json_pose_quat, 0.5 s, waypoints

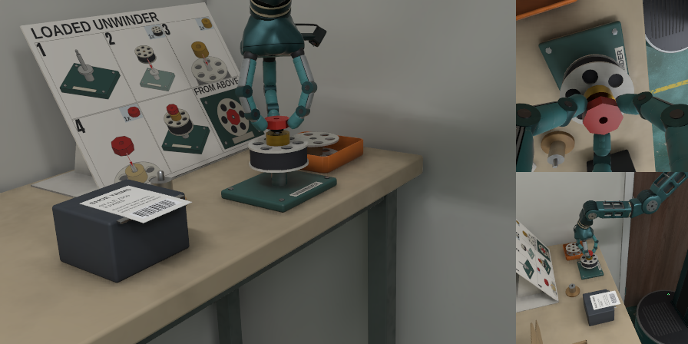R 600 -26 115, -13 14 -98, -70 69 19, 36, tips 0 -26 153, 23 13 153, -23 13 153. Base. Camera -7 746 346, 61 -73 -30, -78 -63 -5
{"arm": {"position": [0.600, -0.026, 0.115], "rotation": [0.033, 0.387, -0.917, -0.088], "gripper": 0.036, "thumb": [0.000, -0.026, 0.153], "index": [0.023, 0.013, 0.153], "middle": [-0.023, 0.013, 0.153]}, "base": [0.000, 0.000, 0.000]}

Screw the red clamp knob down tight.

{"arm": {"position": [0.599, -0.026, 0.115], "rotation": [0.002, 0.049, -0.994, -0.095], "gripper": 0.018, "thumb": [0.000, -0.007, 0.144], "index": [0.001, 0.000, 0.140], "middle": [-0.001, 0.001, 0.140]}, "base": [0.000, 0.000, -0.001]}
